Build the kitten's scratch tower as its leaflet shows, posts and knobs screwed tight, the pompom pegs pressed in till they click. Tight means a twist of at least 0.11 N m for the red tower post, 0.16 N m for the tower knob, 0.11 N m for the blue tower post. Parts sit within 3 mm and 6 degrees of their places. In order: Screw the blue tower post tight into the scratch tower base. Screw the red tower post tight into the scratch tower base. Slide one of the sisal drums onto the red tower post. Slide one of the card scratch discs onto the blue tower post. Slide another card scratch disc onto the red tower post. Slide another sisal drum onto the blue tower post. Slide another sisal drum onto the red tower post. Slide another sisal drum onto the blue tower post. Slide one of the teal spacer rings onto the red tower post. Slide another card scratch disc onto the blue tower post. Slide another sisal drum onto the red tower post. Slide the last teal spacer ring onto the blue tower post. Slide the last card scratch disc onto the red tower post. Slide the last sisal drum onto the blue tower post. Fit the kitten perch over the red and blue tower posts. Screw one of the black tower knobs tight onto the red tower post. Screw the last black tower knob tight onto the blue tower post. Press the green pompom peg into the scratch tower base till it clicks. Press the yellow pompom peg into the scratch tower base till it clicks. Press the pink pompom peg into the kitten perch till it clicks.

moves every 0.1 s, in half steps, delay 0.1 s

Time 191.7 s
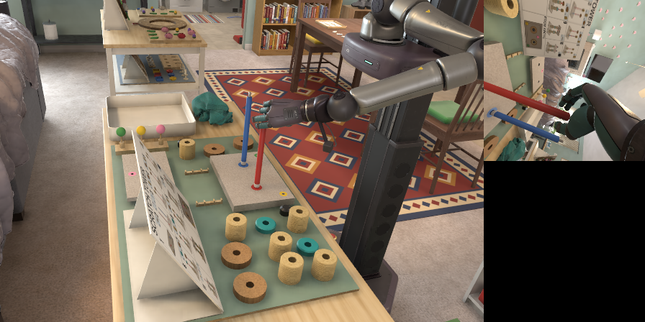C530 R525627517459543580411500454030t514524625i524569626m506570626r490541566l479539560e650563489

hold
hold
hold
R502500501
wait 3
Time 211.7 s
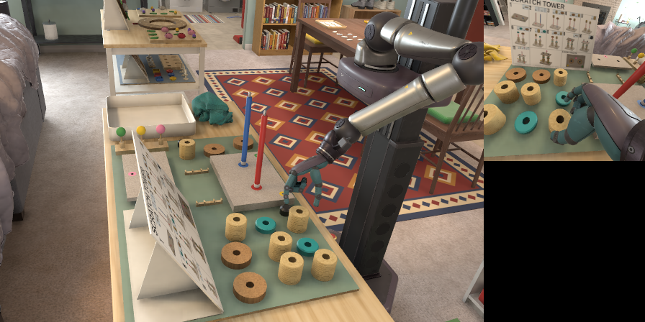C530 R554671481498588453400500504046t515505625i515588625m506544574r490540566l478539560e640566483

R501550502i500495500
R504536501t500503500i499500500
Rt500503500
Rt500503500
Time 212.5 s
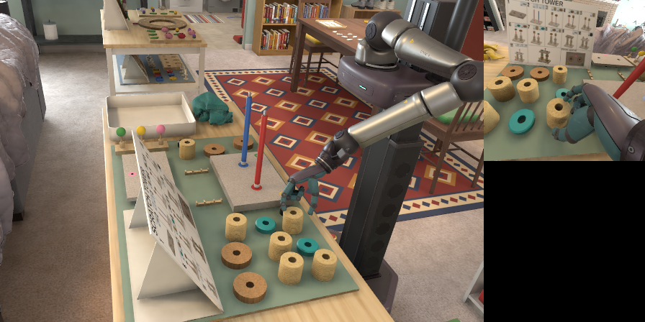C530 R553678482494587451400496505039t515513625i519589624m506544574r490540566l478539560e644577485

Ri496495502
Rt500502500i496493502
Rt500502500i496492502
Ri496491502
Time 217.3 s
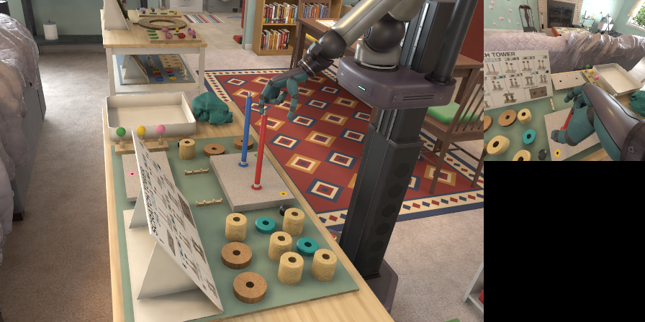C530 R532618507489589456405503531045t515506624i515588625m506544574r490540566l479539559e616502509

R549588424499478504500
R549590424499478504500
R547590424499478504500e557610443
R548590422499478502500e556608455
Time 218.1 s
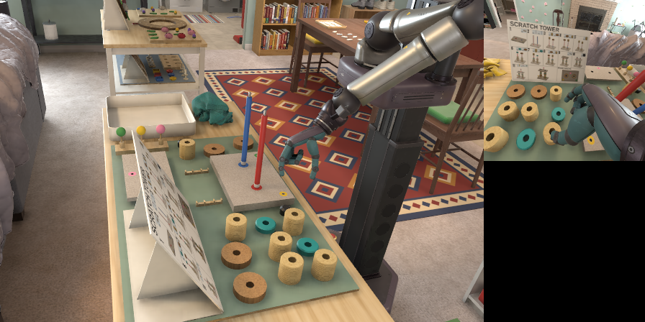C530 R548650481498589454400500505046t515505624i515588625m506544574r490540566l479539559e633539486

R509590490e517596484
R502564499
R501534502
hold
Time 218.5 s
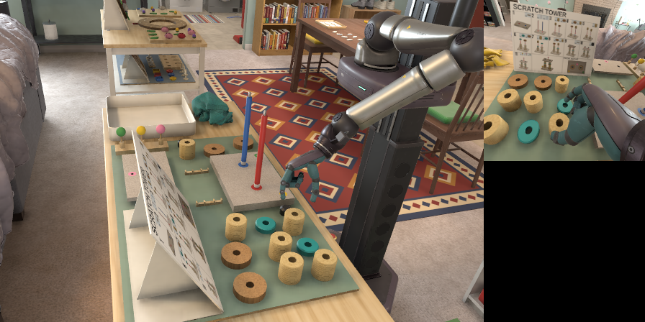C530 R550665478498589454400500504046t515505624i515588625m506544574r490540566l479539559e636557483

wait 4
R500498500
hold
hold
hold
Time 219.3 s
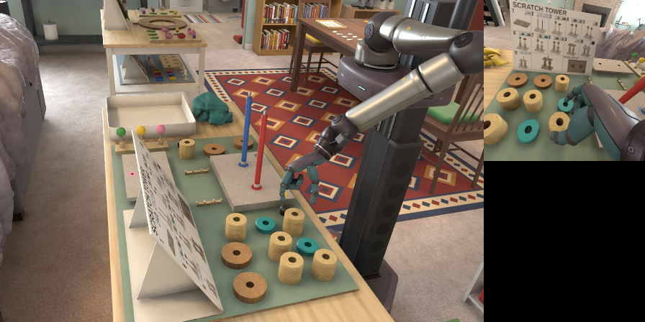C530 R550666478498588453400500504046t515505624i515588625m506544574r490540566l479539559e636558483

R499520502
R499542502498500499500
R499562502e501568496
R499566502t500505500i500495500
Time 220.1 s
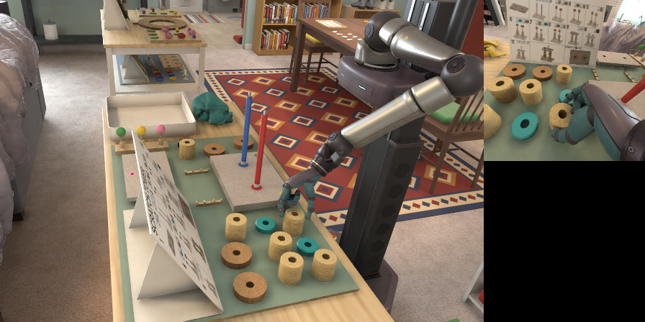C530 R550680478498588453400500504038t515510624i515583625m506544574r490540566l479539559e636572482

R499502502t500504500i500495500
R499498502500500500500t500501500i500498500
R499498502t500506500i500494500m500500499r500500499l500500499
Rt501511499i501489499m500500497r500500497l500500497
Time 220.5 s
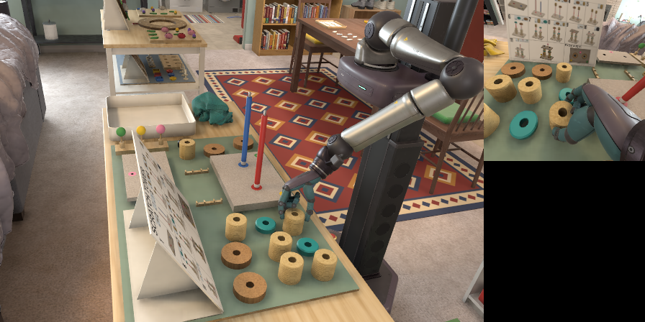C530 R550681478498588453400500504035t515512624i515581625m506544574r490540566l479539559e636574482

Rt500513499i501487499l501500497
Rt501514498i502486498m500500497r500500497
Ri501486498m500500497r500500497l501501498
R501494502m500500497l501500498
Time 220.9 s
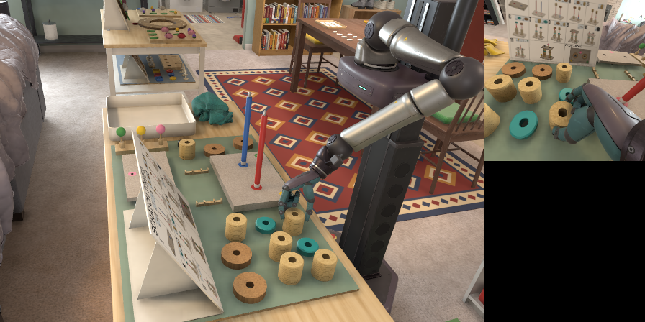C530 R550681478498588453400500504033t515513624i515579625m506544571r490540563l479539556e635574482

R501470502m500500497r500500497l500500498e508474500
R501440502m500500497r500500497l500500498e506448500
R499404502e508410502
R501380502m500500497r500501497l500501498e498380508
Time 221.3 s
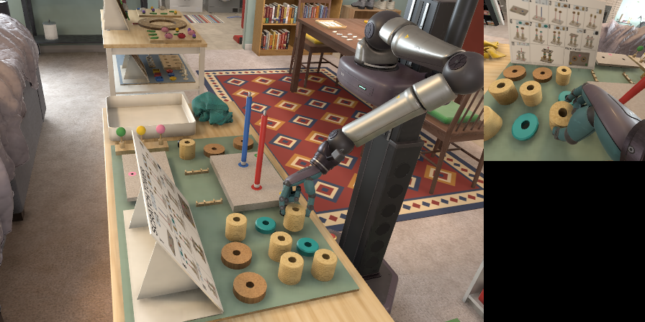C530 R550675478498588453400500504033t515513624i515579625m506544567r490540559l479540554e636570482

R501366502e500358516
R501362502e497350528
R499362502m500501498r500501499l500501499e497348541
R499362504
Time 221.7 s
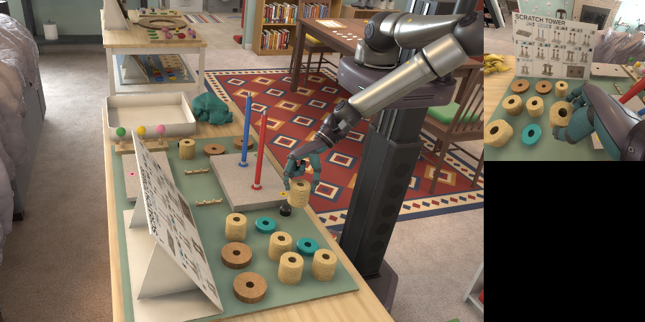C530 R550653478498588453400500504033t515513624i515579625m506544564r490541557l478541552e636548484

R497362510
R491366518500502500500r499501499
R479378540500508500500e483368587
R465390561500518500500
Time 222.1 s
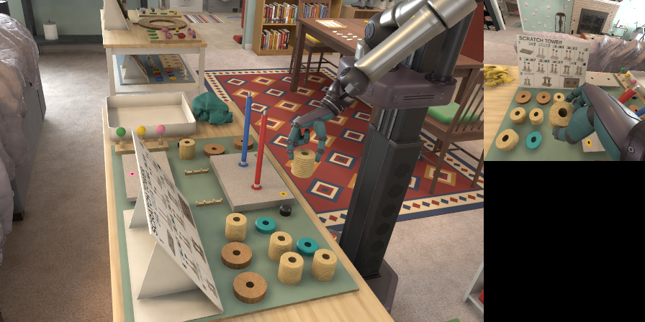C530 R549629479498588453400500505034t515513624i515579625m506545563r490542556l478542551e634521495

R453406583500524500500
R446416593500526500500
R442424600500526500500
R442424600500526500500
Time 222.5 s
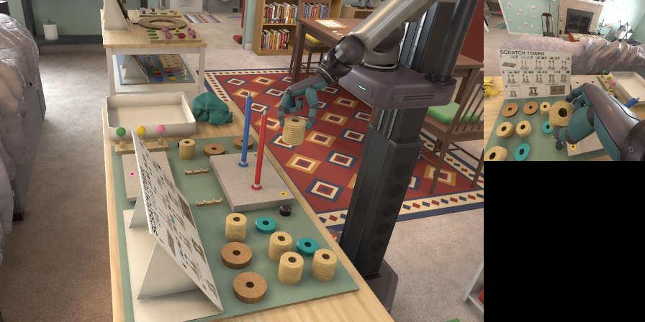C530 R541613493492588454402500518034t515513624i515579625m506545563r490542556l478542551e629503510

R442426600500526500500
R443428599500526500500
R446444595500526500500
R452466587499524502500
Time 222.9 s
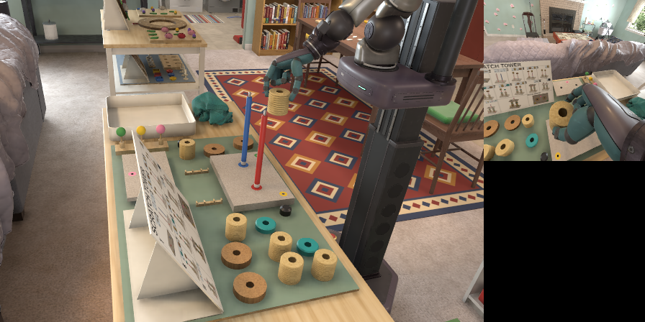C530 R530601510485588456406500533034t515513624i515579625m506545563r490542556l478542551e623491526

R467502560499516502500e476506481
R483532531e474526443
R495536509
Rt500514498r500501500
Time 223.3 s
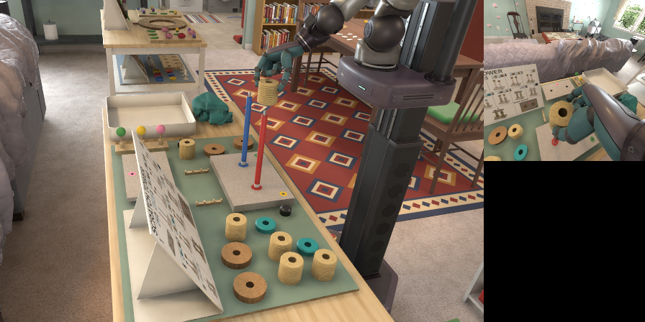C530 R525601519481588457409500541034t515513624i515579625m506545563r490542556l478542551e618489527

hold
hold
R501498504
hold
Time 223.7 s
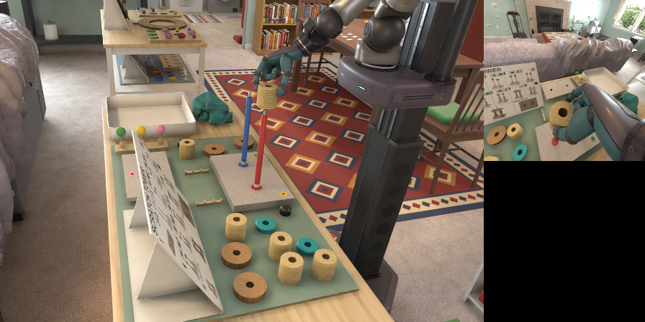C530 R525603519481588457409500541034t514513624i515579625m506545563r490543556l478542551e617491523

hold
R499512502
R500524500
R500534500
R500536500
R501538502
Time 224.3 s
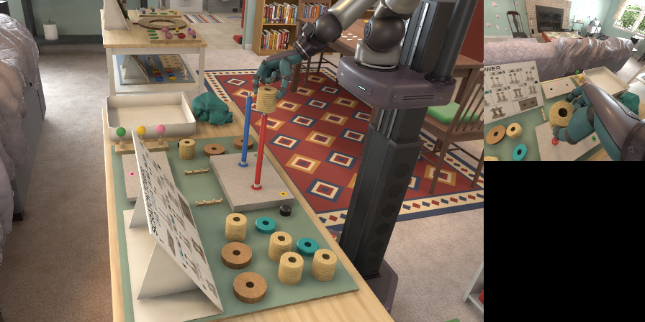C530 R525606519480588457409500541034t514513624i515579625m506545563r490543556l478542551e615494519

R501538504
R501538504
R501542502
R499560502
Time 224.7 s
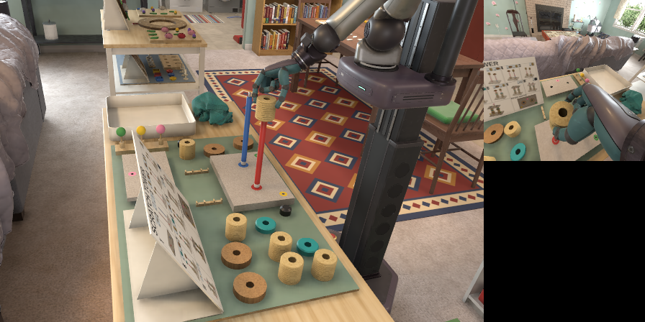C530 R525613519480588457409500541034t514513624i515579625m506545563r490543556l478542551e611500510

R501582502e466596412
R501602502e460624400
R501612504e461640405
R501618504e462646419
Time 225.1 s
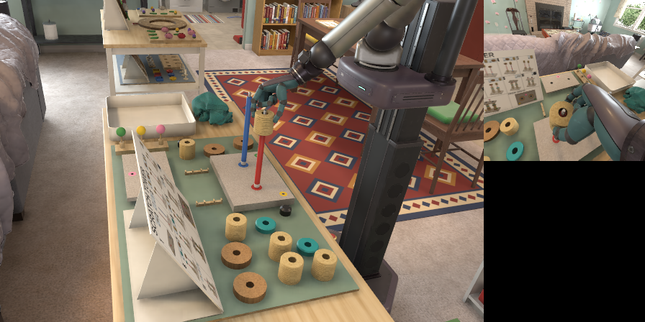C530 R525626518480588457409500541034t514513624i515579625m506545563r490543556l478542551e606515497

R501620504e470646434
R503620503e477642448
R503618505e482636460
R503616505e487632472
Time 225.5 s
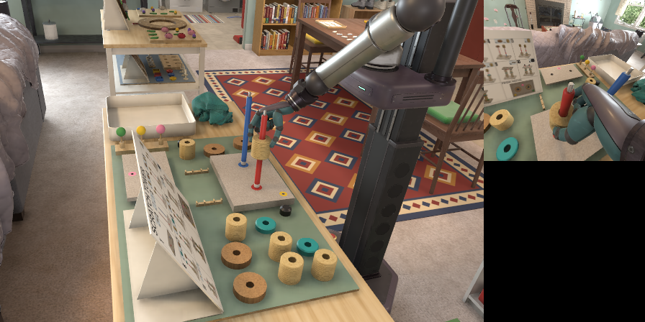C530 R524646518481588457409500541034t514513624i515579625m506545563r490543556l478542551e600540484

R501612504e493622480
R501592502
R501568502
R501546502
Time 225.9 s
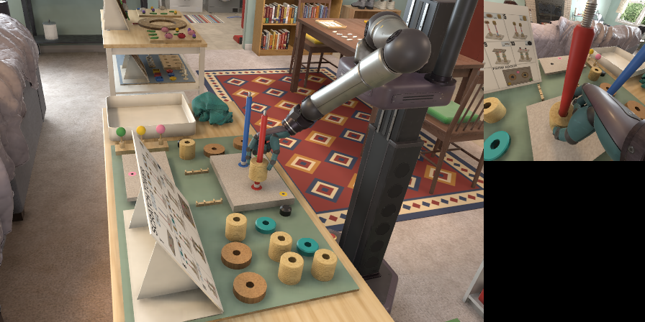C530 R525666519481588457409500541034t514513624i515579625m506545563r490543556l478542551e597562480

R501534502
R501520502
hold
hold
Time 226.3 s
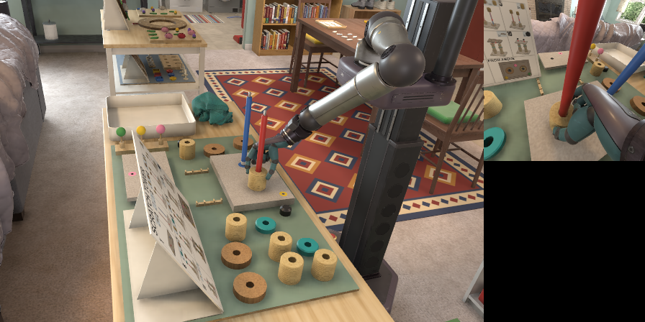C530 R525673519481588457409500541034t514513624i515579625m506545563r490543556l478542551e597568480

hold
R501500502t501510499i501490499
Rt500503500i500496500
Rt500499500i500501500
R501494502t500497500i500503500
R501472502t500495500i500505500
R501442502t500498500i500502500m500499503r500499502l500499501e508448500
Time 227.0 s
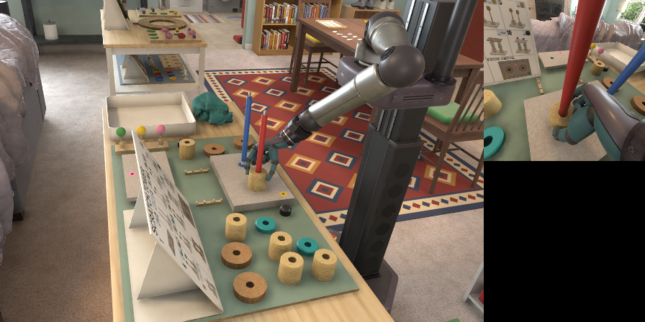C530 R525673519481588457409500541037t514511624i514581625m506545563r490543556l478542551e597569480

R501406502t500493500i500508500m500499505e512408503
R501384502t500485500i500516500m500499507r500498506l501498505e514380510
R501370502t501486500m500500506r500500504e515358523
R501366502m500500506r500499503e519350536
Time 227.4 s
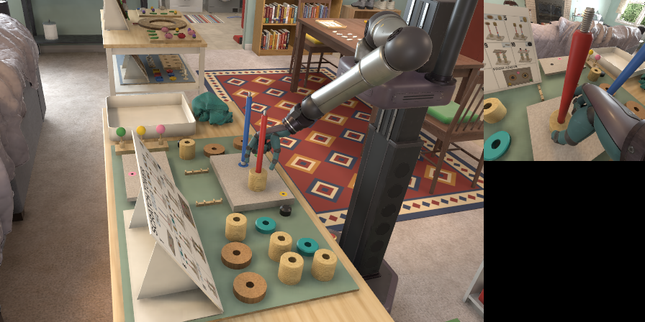C530 R525660519480588457409500541049t514503624i514591626m506544568r490541559l478540553e598556481

R501366502i501501500r500500502l500500502e526344550
R501366502500500500500r500500502l500500502e532340565
R500366506m500500501r500500502e538340583
R498370516r500500502l500500502e538346599
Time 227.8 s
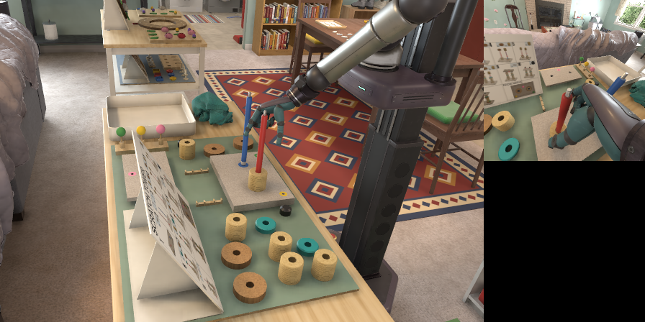C530 R525637519481588457409500541062t515494624i515600626m506544574r490541563l478539557e602529489

R496390545500498500500r500500502e509368604
R491414578500494500500r500500502l501500501e473396600
R487446610500492500500e431434581
R483472626500490500500r500499501e402466565
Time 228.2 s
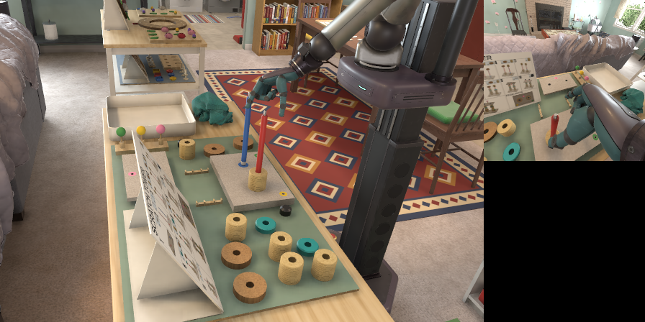C530 R524618524481588457408500540062t515494624i515599626m506544574r490541565l478539559e604505506

R483488632500490500500e382490555
R485492635500490500500e375502558
R485492635500492500500e375510564
R485492635500492500500e378518571
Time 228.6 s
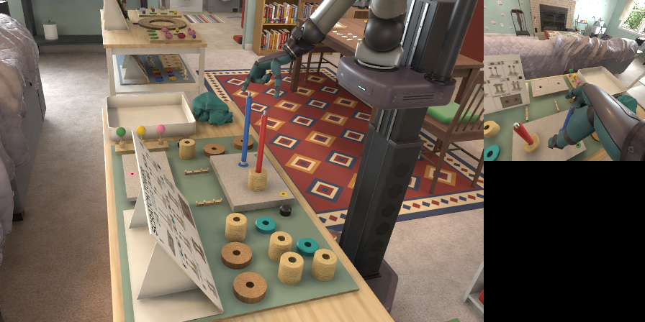C530 R521614546484589456406500535062t515494624i515599626m506544574r490540566l479539559e586501516

R486494637500492500500e380522578
R486492637500490500500e386528585
R486494637500490500500e395530592
R485494635500490500500e404534596
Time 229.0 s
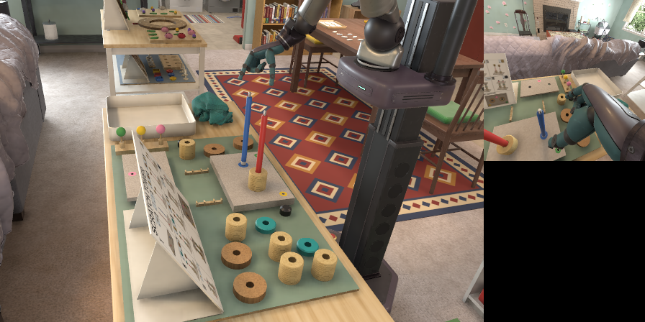C530 R518613569486589456404500530062t515494624i515599626m506544574r490540566l479539559e565504529

R485500635500490500500e411540602
R486510629500490500500e416550604
R491544605e418568598
R494582575500496500500e420582584
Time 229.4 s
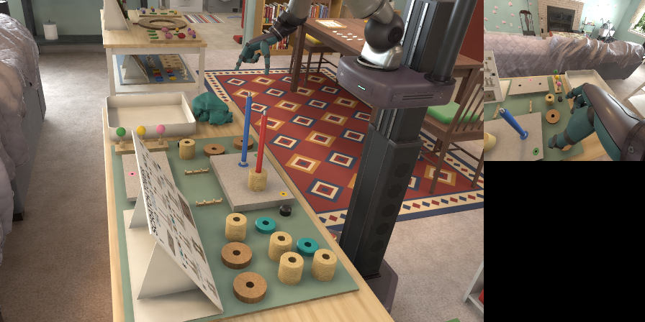C530 R515613592489589455403500523062t515494624i515599626m506544574r490540566l479539559e549511546

R497612541e424596567
R499626518e434600553
R501630504e444604541
R504632501e452606539
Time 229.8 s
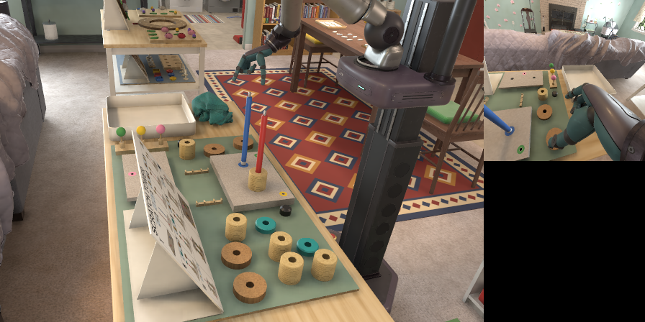C530 R514629602490588454402500521062t515494624i515599626m506544574r490540566l479539559e536526559

R504632499e459608537
R504632499e465610536
R502632499e472610534
R502626501e480606530
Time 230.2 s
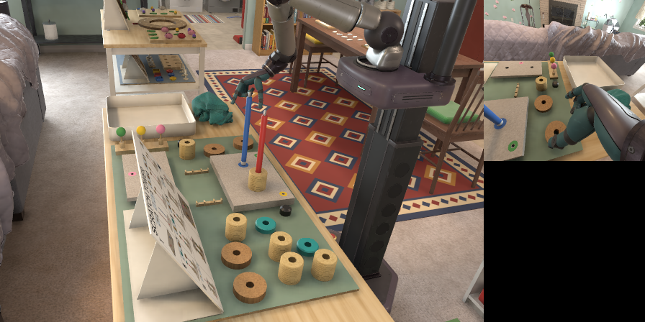C530 R514652602490588454402500521062t515494624i515599626m506544574r490540566l479539559e528544566

R502606501
R504580501
R502546499
hold
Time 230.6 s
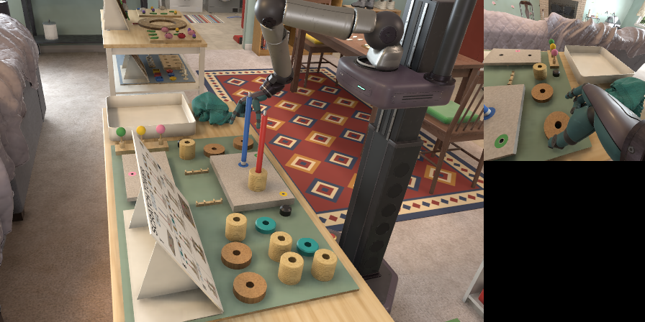C530 R514671602490588454402500522062t515494624i515599626m506544574r490540566l479539559e526561571

R502504501500500500500
hold
hold
hold
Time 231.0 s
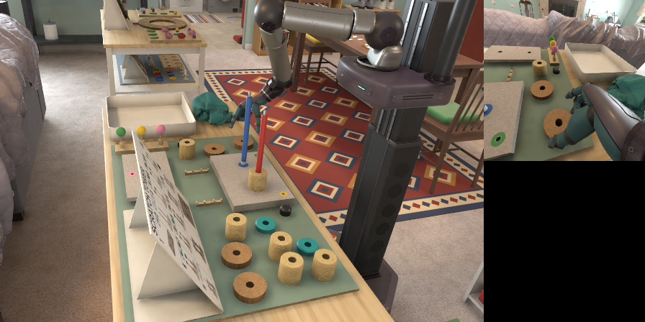C530 R514674602490588454402500522062t515494624i515599626m506544574r490540566l479539559e525563572

R501520498
R501540498
R501562496
R502566499t500506501i500496500
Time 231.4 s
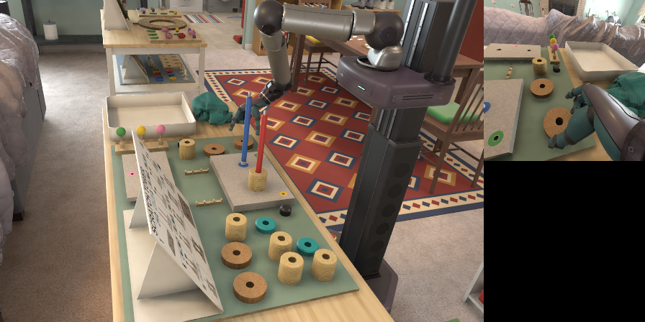C530 R514678601490588454402500522062t515494624i515599626m506544574r490540566l479539559e525565572

R502562499e502554507
R502550501t500506500i500497499
R502530499i500497500
R502514499t500503500i500496500
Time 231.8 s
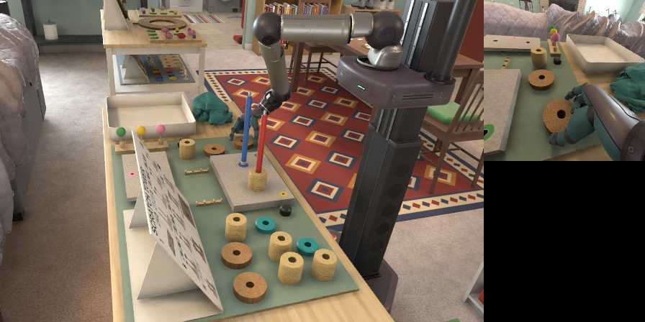C530 R514689601490588454402500521054t515500625i515595625m506544574r490540566l479539559e526574574

Rt500505500i500495500
Rt500501500i500499500
Rt500506501i500495501m500500499r500500499
Rt500511500i500490501m500500497r500500497l500500497
Rt500514500i501486501
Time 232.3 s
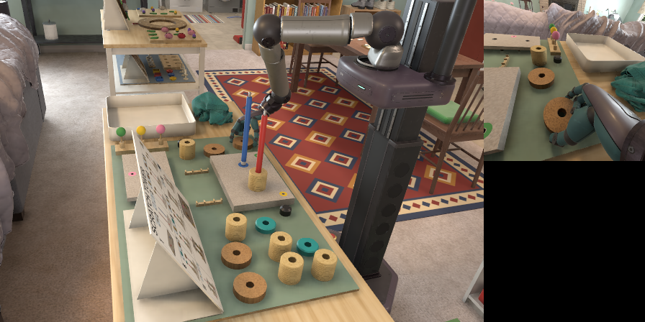C530 R514690601490588454402500522052t516501624i515594625m506544574r490540566l479539559e526576574

Ri500487501m500500497r500500497
Rt500514500i501486500m500500497r500500497l501501498
Rm500500497r500500497l501501498
Rm500500497r500500497l501501498
Ri500487501m500500497r500500497l500500498
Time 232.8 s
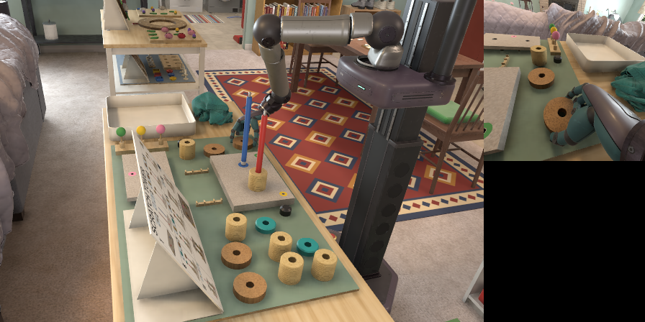C530 R514690601490588454402500522050t515503624i516592625m506544568r490540561l479540555e526576574

R502500499
Rm500500497r500501497l500500498
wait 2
R502470501i501486501m500501498r500501499l500501499
R502440501498500499500
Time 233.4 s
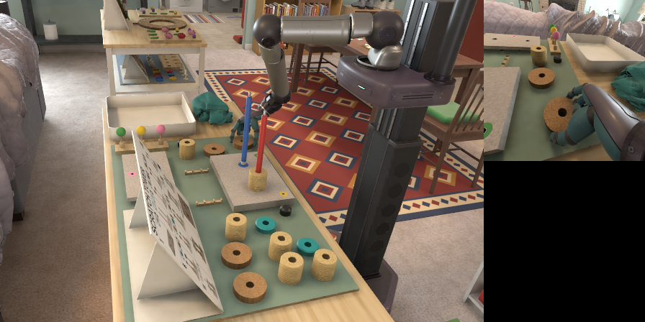C530 R514690601490588454402500522050t515503624i515593625m506544564r490541557l479540552e526576574

R500402500
R502380501r499501499e500406471
R502366501
R502362499
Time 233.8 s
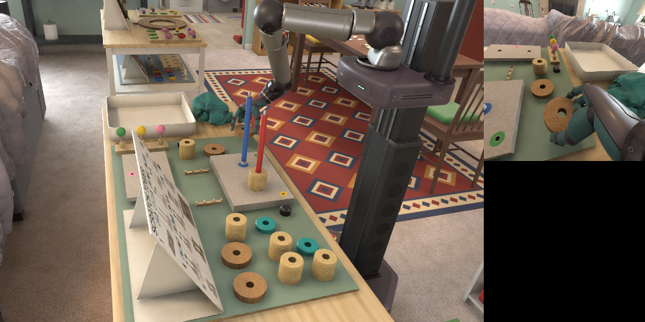C530 R514673601490588454402500522051t515503624i515592626m506545563r490542556l478541551e525564572

R502362499
R502362499e526386464
R502364494e534388457
R501366482e543390447
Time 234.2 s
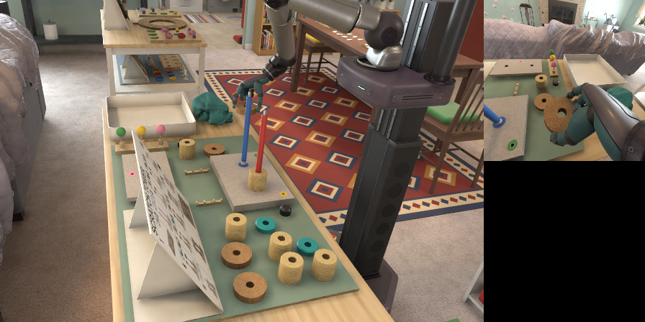C530 R514650601490588454402500522051t515503624i515592626m506545563r490542556l478541551e528544566

R502378455e554390431
R502390430e566392416
R503406405500500500500e580398403
R502416393500502500500e593402399
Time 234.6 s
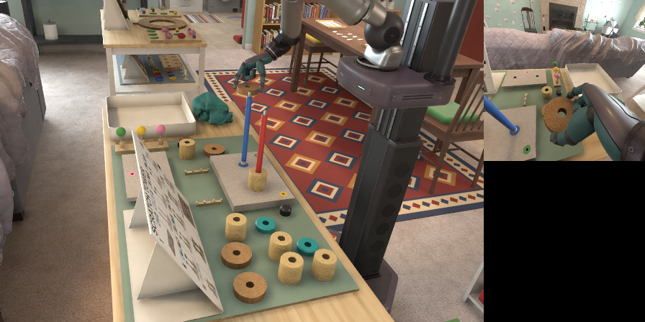C530 R514629593490588454402500522051t515503624i515592626m506545563r490542556l478541551e537525555

R501422387e609406403
R502424385e623408411
R502426385498502499500
R503428387
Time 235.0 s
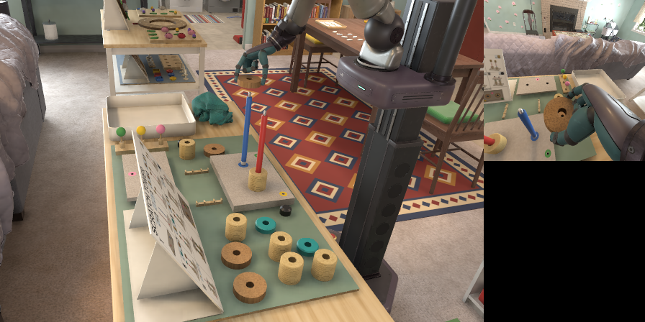C530 R514616574489588454403500523051t515503624i515592626m506545563r490542556l478541551e555509538

R503444389500502500500
R502464399500502500500e614454468
R500502430e549494463
R499530465e489526462
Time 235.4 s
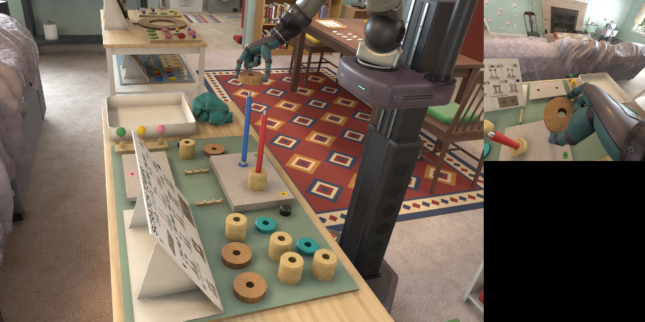C530 R514607555489588454403500524051t515503624i515592626m506545563r490542556l478541551e579496530

R500534492
R499520502
hold
hold
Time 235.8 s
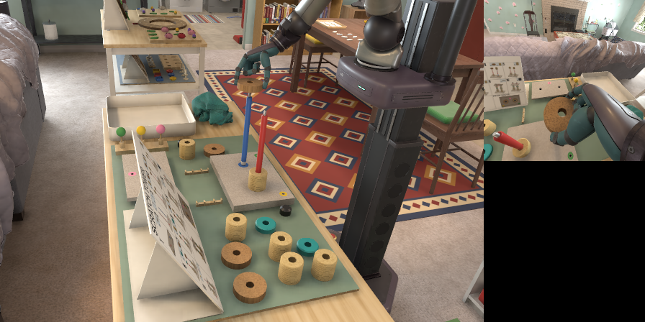C530 R514611552489588454403501525051t515503624i515592626m506545563r490542556l478541551e577499525

R503500503
hold
hold
hold
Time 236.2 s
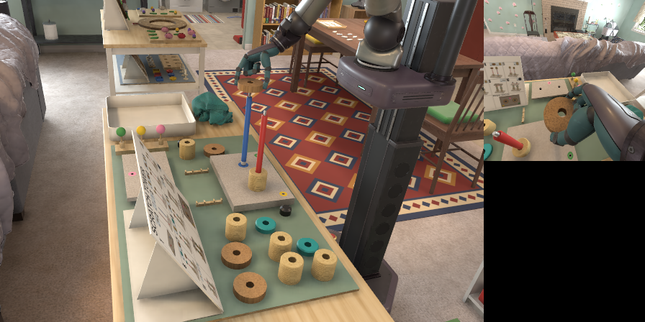C530 R514612552489588454403501524051t515503624i515592626m506545563r490542556l478541551e576499525

hold
hold
R503498505
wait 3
R501512502
R503526503
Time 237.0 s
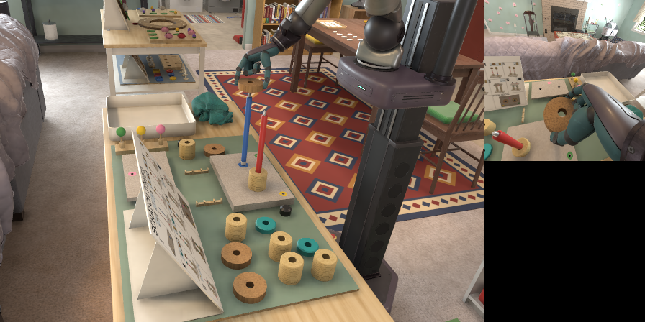C530 R514611552489588454403500524051t515503624i515592626m506545563r490542556l478541551e576499525

R501536502
R501538502
R501538502
R503538503e462544479
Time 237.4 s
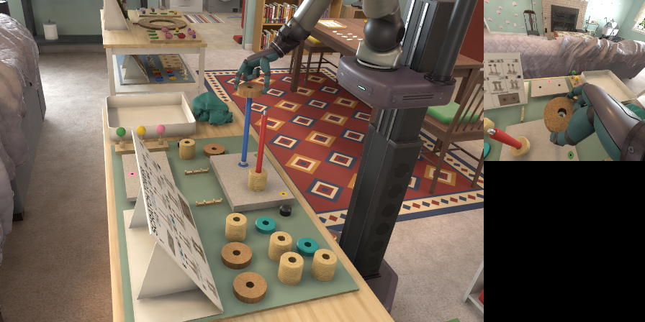C530 R514617552489588454403501524051t515503624i515592626m506545563r490542556l478541551e571504523

R503538503
R501542502t502514500i500486500r500501499
R501560502
R501582502e433590478
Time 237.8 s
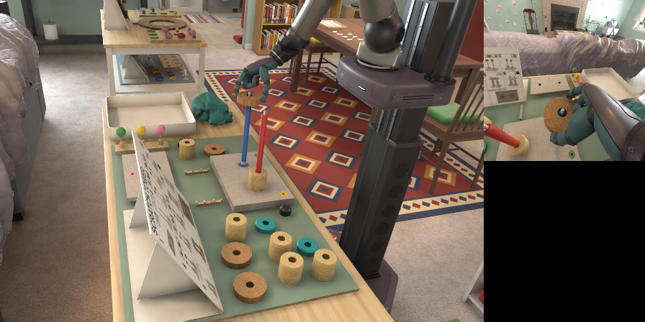C530 R515624552489588454403501524051t515503624i515592626m506545563r490542556l478541551e564511520

R501602502e426612476
R501614502e427626480
R501618502t499514500i501487501e433628488
R503620503e444630493
